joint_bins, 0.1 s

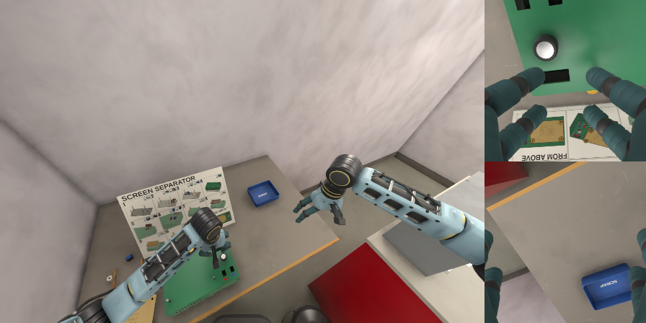R joints 47 61 -56 116 71 -94 -42, 418 -258 267, 0 0 -100, 0 100 0, 112, tips 19 -66 131, 19 66 131, -19 66 131, -19 -66 131. L joints 8 20 -42 112 17 -102 -27, 359 99 138, 7 1 -100, -28 96 -1, 32, tips 19 24 131, 19 -24 131, -19 -24 131, -19 24 131. Torso joints 930. Base. Head 0 43. Camera 136 -1 785, 73 0 -68, 0 -100 0

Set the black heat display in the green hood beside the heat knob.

128 128 128 128 128 128 128 255 128 128 128 128 128 128 128 128 128 128 128 128 125 128 134 129 129 126 136 73 128 128 128 128 128 128 128 128 128 128 128 128 128 128 128 128 128 128
